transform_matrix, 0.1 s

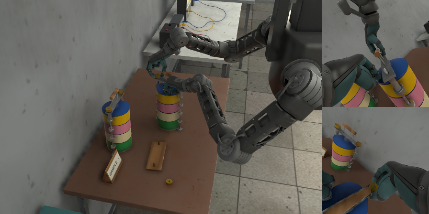R 569 -276 275, 0 0 -100, 100 -2 0, 28, tips 15 25 124, 24 68 125, 6 69 126, -10 41 66. L 506 -172 238, 39 -26 -88, -75 46 -47, 0, tips 16 -47 119, 26 -51 125, 5 -46 123, -10 -42 60. Base. Camera 430 1193 1125, 7 -81 -58, -100 -8 -1
right matrix: 0.020 1.000 -0.003 0.569 1.000 -0.020 -0.001 -0.276 -0.001 -0.003 -1.000 0.275; gripper: 0.028; thumb: 0.015 0.025 0.124; index: 0.024 0.068 0.125; middle: 0.006 0.069 0.126; ring: -0.010 0.041 0.066
left matrix: -0.524 -0.754 0.395 0.506 -0.851 0.457 -0.258 -0.172 0.014 -0.471 -0.882 0.238; gripper: 0.000; thumb: 0.016 -0.047 0.119; index: 0.026 -0.051 0.125; middle: 0.005 -0.046 0.123; ring: -0.010 -0.042 0.060
base: 0.000 0.000 0.000

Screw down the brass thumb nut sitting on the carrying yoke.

right matrix: 0.020 1.000 -0.005 0.567 1.000 -0.020 -0.001 -0.277 -0.001 -0.005 -1.000 0.275; gripper: 0.030; thumb: 0.015 0.023 0.124; index: 0.024 0.070 0.125; middle: 0.006 0.070 0.126
left matrix: -0.523 -0.762 0.383 0.504 -0.853 0.466 -0.236 -0.173 0.001 -0.450 -0.893 0.222; thumb: 0.013 -0.041 0.121; index: 0.025 -0.051 0.126; middle: 0.004 -0.050 0.126; ring: -0.010 -0.042 0.061
